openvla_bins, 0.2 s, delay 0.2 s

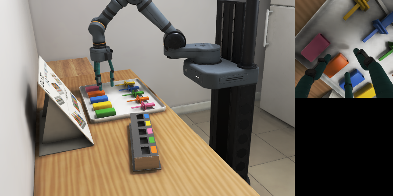R -226 -66 1569, 4 93 37, 95 -15 27, 72. Base. Camera 568, -4 -93 -37

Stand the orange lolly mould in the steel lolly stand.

128 136 131 128 128 128 144 128 128 128
